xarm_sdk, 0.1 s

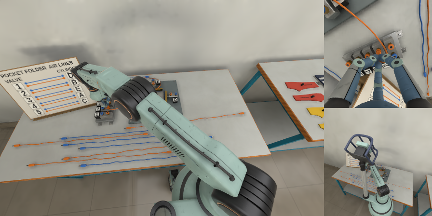R 470 510 905, 0 0 -100, -58 82 0, 0, tips 0 -5 148, 6 4 148, -8 5 148. Base. Head -5 60. Camera 34 203 1551, 50 -4 -86, -9 -100 0
arm.set_servo_cartesian([470.2, 509.8, 904.8, 179.8, 0.1, -144.7])
arm.set_gripper_position(0)
arm.move_thumb(0.0, -5.1, 147.8)
arm.move_index(5.8, 4.1, 148.3)
arm.move_middle(-7.8, 5.3, 148.4)
base.move(0.0, 0.0, 0.0)
head.move(-5.0, 59.9)

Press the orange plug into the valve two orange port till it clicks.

arm.set_servo_cartesian([469.6, 509.1, 894.8, 179.9, -0.1, -144.7])
arm.set_gripper_position(242)
arm.move_thumb(0.0, 23.9, 126.8)
arm.move_index(-28.2, -15.9, 115.4)
arm.move_middle(28.2, -16.7, 115.4)
